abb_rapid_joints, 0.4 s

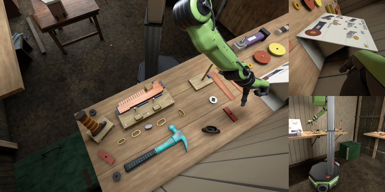R joints -34 67 81 6 24, 387 -573 976, 38 -45 -81, 85 51 12, 72, tips 15 -12 123, 15 105 124, 6 44 75, -10 40 66. Torso joints 894. Base. Camera -69 -926 1623, -6 43 -90, 99 12 -1
MoveAbsJ [-34.2,66.8,80.7,6.2,24.1], vmax, fine, tool0;
g_MoveTo 71.8;
Set_thumb [14.5,-12.2,123.0];
Set_index [15.2,105.3,123.8];
Set_middle [6.2,43.7,74.7];
Set_ring [-9.8,40.5,66.0];
Set_torso [893.9];
Set_base [0.0,0.0,0.0];

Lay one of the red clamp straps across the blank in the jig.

MoveAbsJ [-34.1,66.9,80.7,6.2,24.1], vmax, fine, tool0;
g_MoveTo 72.2;
Set_thumb [14.6,-12.4,123.1];
Set_index [15.2,105.3,123.9];
Set_middle [6.2,43.7,74.6];
Set_ring [-9.8,40.5,65.5];
Set_torso [845.7];
Set_base [-0.2,0.0,0.0];
